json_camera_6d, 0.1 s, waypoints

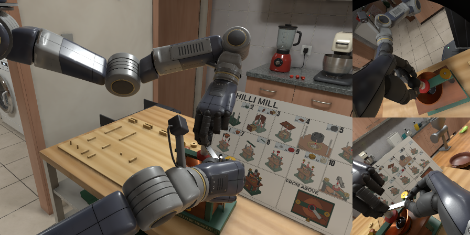R 95 98 558, 7 -3 100, 100 6 -7, 0, tips 16 39 124, 16 56 125, 7 45 62, -10 43 56, -22 42 51. L 73 49 619, -3 92 40, 47 -34 82, 20, tips 15 -29 124, 24 -63 125, 6 -64 124, -10 -43 56, -22 -42 51. Base. Camera 1392, 3 -92 -40
{"right": {"position": [0.095, 0.098, 0.558], "rotation": [0.062, -0.997, -0.036, 0.995, 0.065, -0.070], "gripper": 0.000, "thumb": [0.016, 0.039, 0.124], "index": [0.016, 0.056, 0.125], "middle": [0.007, 0.045, 0.062], "ring": [-0.010, 0.043, 0.056], "little": [-0.022, 0.042, 0.051]}, "left": {"position": [0.073, 0.049, 0.619], "rotation": [-0.883, -0.209, 0.421, 0.469, -0.337, 0.816], "gripper": 0.020, "thumb": [0.015, -0.029, 0.124], "index": [0.024, -0.063, 0.125], "middle": [0.006, -0.064, 0.124], "ring": [-0.010, -0.043, 0.056], "little": [-0.022, -0.042, 0.051]}, "base": [0.000, 0.000, 0.000]}

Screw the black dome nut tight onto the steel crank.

{"right": {"position": [0.095, 0.102, 0.562], "rotation": [0.063, -0.998, -0.028, 0.996, 0.064, -0.068], "gripper": 0.001, "thumb": [0.011, 0.056, 0.117], "index": [0.020, 0.035, 0.115], "middle": [0.007, 0.045, 0.062], "ring": [-0.010, 0.043, 0.056], "little": [-0.021, 0.042, 0.051]}, "left": {"position": [0.075, 0.049, 0.618], "rotation": [-0.883, -0.208, 0.420, 0.468, -0.335, 0.818], "gripper": 0.005, "thumb": [0.015, -0.030, 0.124], "index": [0.024, -0.062, 0.125], "middle": [0.006, -0.063, 0.124], "ring": [-0.010, -0.042, 0.057], "little": [-0.021, -0.041, 0.052]}, "base": [0.001, 0.000, -0.001]}
